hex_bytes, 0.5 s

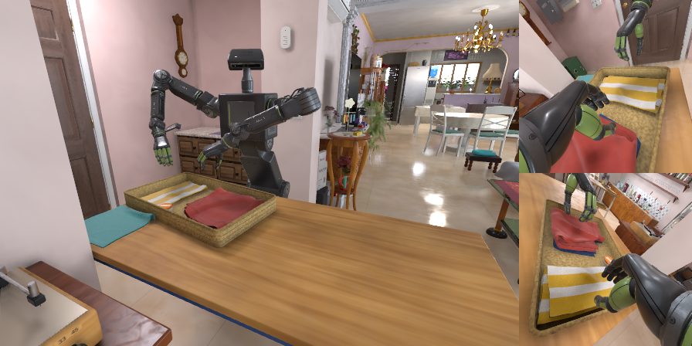R -451 337 1237, 20 97 -11, 31 -17 -93, 40, tips 15 19 125, 21 74 125, 4 75 125, -13 75 122, -28 77 109. L -227 323 1111, -21 95 24, 97 18 16, 40, tips 15 -19 124, 21 -75 126, 4 -74 125, -13 -75 122, -28 -77 109. Base. Camera 1295, 0 31 95, 100 1 0

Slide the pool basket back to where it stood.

73E85273E9018166469548008008008008008008008008008008008008008008006039496916E177D95A94C800800800800800800800800800800800800800800800800800800
